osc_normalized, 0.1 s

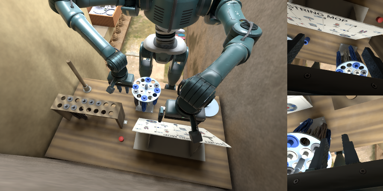R 442 -190 256, -1 1 -100, -2 -100 -1, 26. L 608 58 373, 0 1 -100, 1 -100 -1, 110. Base. Camera 778 -46 841, -48 -6 -87, -15 99 2

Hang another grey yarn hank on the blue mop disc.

[0.064, -0.120, -0.008, 0.001, 0.001, -0.073, 0.47, 0.000, 0.000, 0.000, 0.000, 0.000, 0.000, -1.00, 0.000, 0.000, 0.000]
